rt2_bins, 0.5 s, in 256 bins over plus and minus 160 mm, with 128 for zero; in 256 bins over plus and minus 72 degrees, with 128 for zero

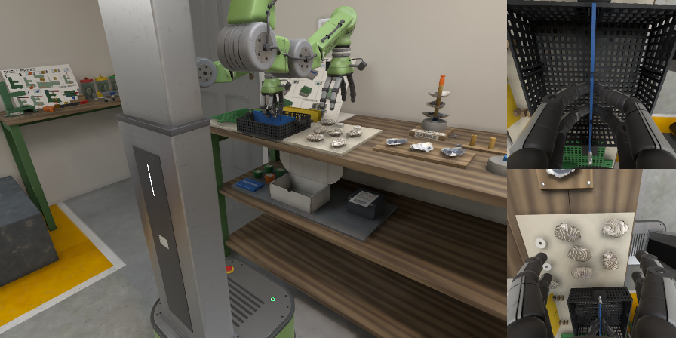R 475 -177 951, 0 0 -100, -100 0 0, 126, tips 18 -74 147, 18 74 147, -18 74 147, -18 -74 147. L 451 107 874, 0 0 -100, -100 -2 0, 0, tips 18 6 146, 18 -7 147, -18 -7 146, -18 6 146. Base. Camera -502 -716 1180, 65 65 -40, 69 -72 -6

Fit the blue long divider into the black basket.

0 128 128 128 128 128 128 0 128 128 128 128 128 128 128 128 128 128 128 128 128 128 119 128 128 128 255 128 128 128 128 128 128 128 128 128 128 128 128 128 128 128
